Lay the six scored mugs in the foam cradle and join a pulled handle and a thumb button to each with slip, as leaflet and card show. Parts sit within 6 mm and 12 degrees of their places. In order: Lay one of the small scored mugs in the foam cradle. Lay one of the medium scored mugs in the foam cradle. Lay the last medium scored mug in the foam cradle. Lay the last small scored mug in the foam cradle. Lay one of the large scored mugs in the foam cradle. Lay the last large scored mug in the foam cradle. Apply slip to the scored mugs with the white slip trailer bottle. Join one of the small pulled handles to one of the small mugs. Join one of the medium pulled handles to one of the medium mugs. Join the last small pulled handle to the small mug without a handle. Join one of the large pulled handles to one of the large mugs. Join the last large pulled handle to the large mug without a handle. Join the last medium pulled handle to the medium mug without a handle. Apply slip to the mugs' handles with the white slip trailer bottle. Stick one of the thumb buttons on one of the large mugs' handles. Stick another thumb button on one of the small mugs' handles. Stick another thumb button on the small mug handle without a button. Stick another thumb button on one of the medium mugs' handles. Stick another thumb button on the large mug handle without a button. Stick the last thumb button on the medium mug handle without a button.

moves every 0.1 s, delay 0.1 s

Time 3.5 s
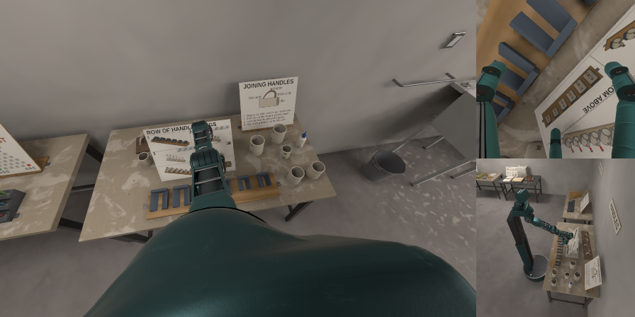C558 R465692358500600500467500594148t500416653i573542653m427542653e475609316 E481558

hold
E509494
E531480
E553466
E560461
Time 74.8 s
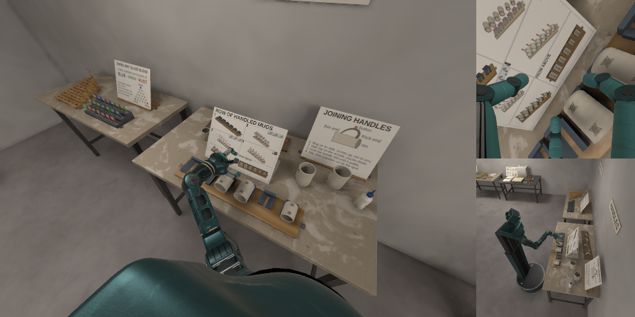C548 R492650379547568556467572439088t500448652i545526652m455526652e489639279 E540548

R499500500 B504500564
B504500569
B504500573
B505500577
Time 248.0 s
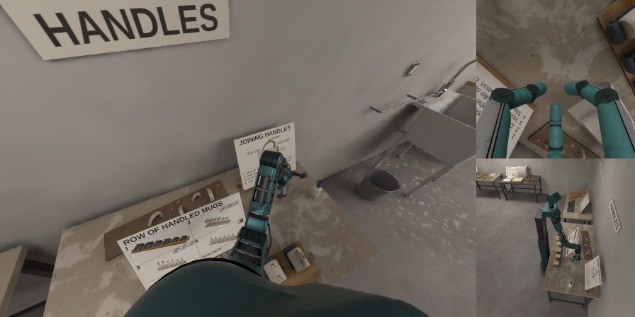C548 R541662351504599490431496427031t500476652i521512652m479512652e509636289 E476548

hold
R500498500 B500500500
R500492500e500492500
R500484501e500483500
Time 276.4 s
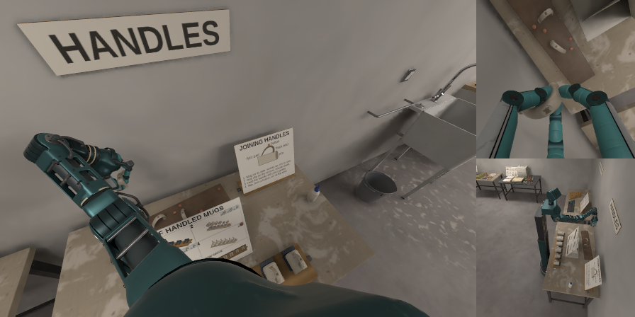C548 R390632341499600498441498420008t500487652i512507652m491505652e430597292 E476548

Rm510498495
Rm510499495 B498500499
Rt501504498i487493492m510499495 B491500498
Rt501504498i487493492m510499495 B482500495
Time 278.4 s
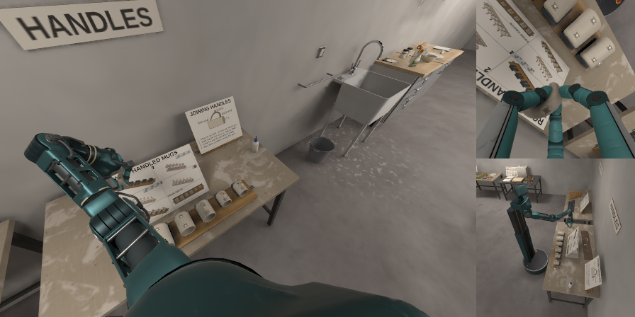C548 R390632342499600498441498419008t500487652i512507652m490506652e428597295 E476548

Rt501504498i486493492m510499495 B471500493
Rt501503498i486493492m510499495 B481500496
Rt501503498i486493492m510499495 B491500497
Ri487494493m510499496
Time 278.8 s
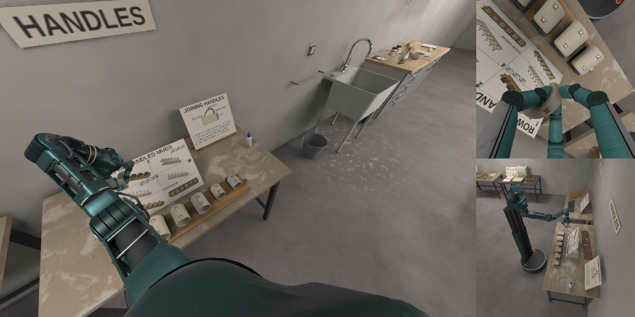C548 R390632342499600498441498419008t500487652i512507652m491505652e429597293 E476548

Rt501504499i487494493m510499496
Rt501504499i486494493m510499496
Rt501504499i486493492m510499496
Rt501504498i486493492m510499495
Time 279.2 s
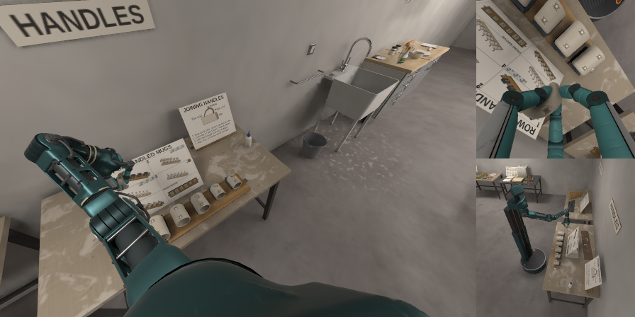C548 R390633341499600498441498420008t500487652i512507652m490505652e430597291 E476548

Rt501504498i486493492m510499495
Rt501504498i486493492m510499495
Ri487494493m510499496
Ri486494493m510499496
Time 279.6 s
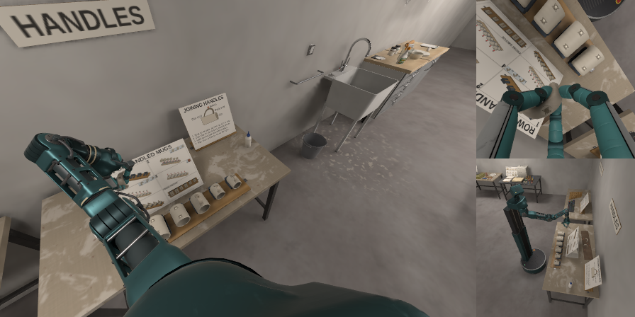C548 R390632342499600498441498419008t500487652i512507652m491505652e430597292 E476548

Rt501503498i486494492m510499496
R502506496499499499500t501503498i486493492m510499495
R504515491498498498500t501503499i486493492m510499496
R506527486497496498500t501504499i486494493m510499496
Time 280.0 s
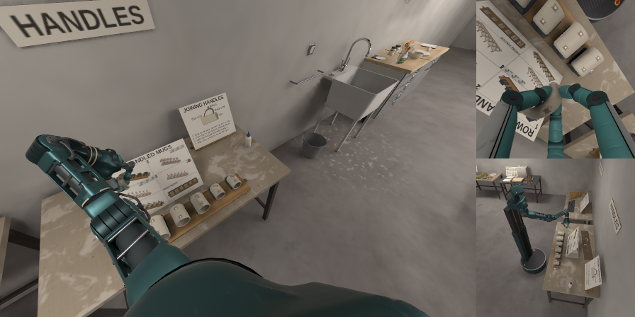C548 R391635340500600497441497419008t500487652i512507652m491505652e430598292 E476548

R507537481495495497500t501504499i486494493m510499496
R510545477494494496500t501504498i486494492m510499495
R512550475494493496500t501504498i485493491m510499495
R513548474494493496500t501504498i486493492m510499496
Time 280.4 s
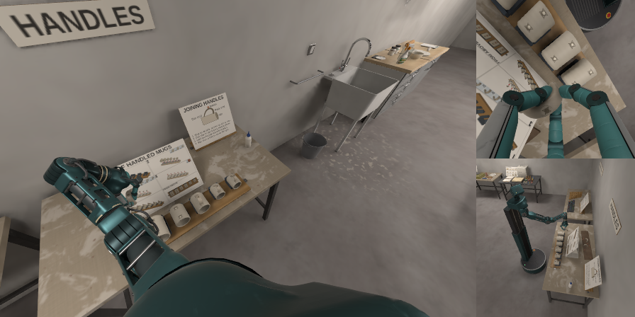C548 R395652331505599490448494415008t500487652i512507652m491505652e434609287 E476548

R512543474494493496500t501503498i487494493m510499496
R511536477495494497500t501503498i487494493m510499496
R510531482496495498500t501503498i487494492m510499495
R509524489498497499500i486494492m510499495
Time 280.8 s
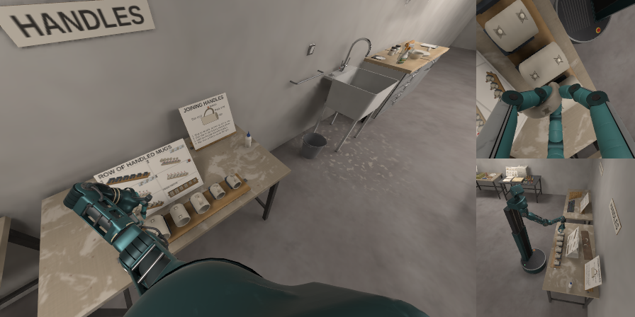C548 R400670321512598482456489411008t500487652i512507652m491505652e439620280 E476548

R509519494499498500500t501504499i486494493m510499496
R506512497t501504499i487494493m510499496
Rt501504499i487494493m510499496
R500500500i485493492m510499496
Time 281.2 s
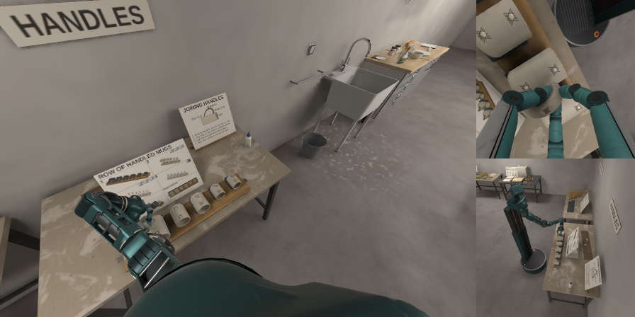C548 R403677318513597481459488410008t500487652i512507652m491505652e443625277 E476548

Rt501503498i485493492m510499495
Rt501503498i486493492m510499495
R505502499t501504498i486494492m510499495
R513506498501500499500t501504499i486494493m510499496
R516511497t501504499i486494493m510499496
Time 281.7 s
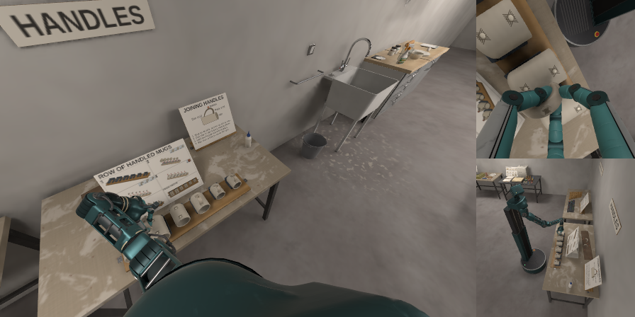C548 R405678318513597481459488410008t500487652i512507652m491505652e444626277 E476548

R513515498t501504499i486494493m510499496
R508514499t501504498i485493492m510499496
R503510500500500499500t501503498i485493492m510499496
R500507500t501503498i486494492m510499495
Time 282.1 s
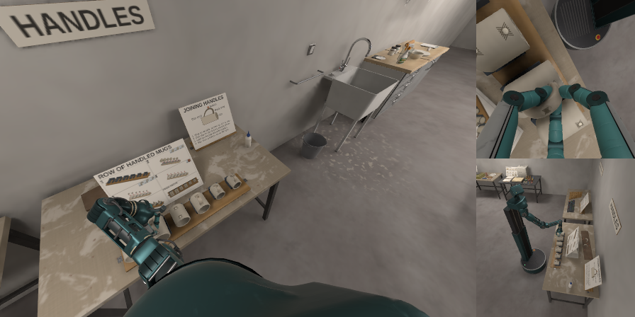C548 R409684317514597482459489410008t500487652i512507652m491505652e448630275 E476548

R499504500t501503498i486494492m510499495
R500502500t501504498i486494492m510499495
Rt501504498i486494492m510499495
R500501500t501505498i485493492m512498495
